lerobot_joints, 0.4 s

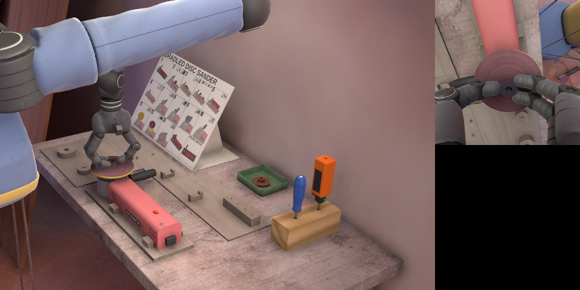R joints 99 15 -115 127 -67 -6 43, 509 21 101, 0 -1 -100, -91 42 0, 19, tips 0 -22 158, 15 20 160, -15 19 160. Torso joints 781. Base. Camera -509 -1361 1026, 65 62 -45, 71 -71 5
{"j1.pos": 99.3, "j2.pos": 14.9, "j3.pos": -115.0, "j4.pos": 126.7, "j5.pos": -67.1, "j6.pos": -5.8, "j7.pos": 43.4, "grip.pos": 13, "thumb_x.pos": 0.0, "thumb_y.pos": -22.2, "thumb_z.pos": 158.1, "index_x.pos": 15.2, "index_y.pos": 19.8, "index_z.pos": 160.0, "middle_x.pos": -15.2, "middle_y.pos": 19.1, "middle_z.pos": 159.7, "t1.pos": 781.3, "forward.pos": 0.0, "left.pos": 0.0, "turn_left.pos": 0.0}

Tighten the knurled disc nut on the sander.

{"j1.pos": 97.7, "j2.pos": 15.8, "j3.pos": -113.0, "j4.pos": 127.0, "j5.pos": -69.2, "j6.pos": -6.6, "j7.pos": 88.3, "grip.pos": 3, "thumb_x.pos": 0.0, "thumb_y.pos": -16.1, "thumb_z.pos": 155.1, "index_x.pos": 15.2, "index_y.pos": 14.6, "index_z.pos": 157.7, "middle_x.pos": -15.2, "middle_y.pos": 14.4, "middle_z.pos": 157.5, "t1.pos": 780.2, "forward.pos": -0.1, "left.pos": 0.0, "turn_left.pos": 0.0}
